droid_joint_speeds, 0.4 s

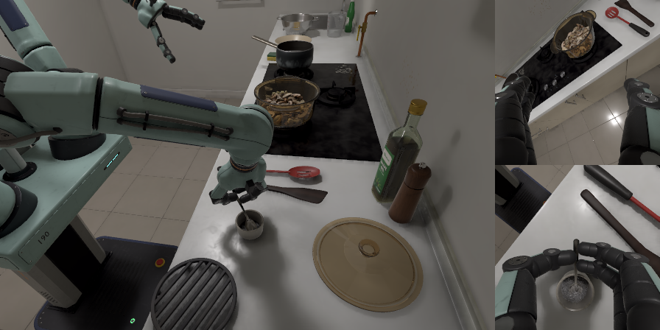R joints -10 58 9 66 -31 82 -37, 653 4 52, -22 28 -94, 81 58 -2, 0, tips 0 -13 159, 15 9 160, -15 9 160. L joints 11 -34 -27 131 -3 37 -7, 369 503 309, 74 0 -67, -37 -83 -41, 152, tips 0 92 177, 15 -91 178, -15 -91 178. Torso joints 524. Camera 807 -478 581, -18 74 -64, 98 19 -6

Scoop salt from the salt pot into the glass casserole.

[-0.32, -0.11, -0.18, 0.34, -0.29, -0.43, 0.60, 1.00, 0.000, 0.000, 0.000, 0.000, 0.000, 0.000, 0.000, 0.000, 0.000, 0.00, 0.00, 0.00, 0.00, 0.00, 0.00, 0.00, 0.00, 0.000, 0.000, 0.000, 0.000, 0.000, 0.000, 0.000, 0.000, 0.000, -0.001]
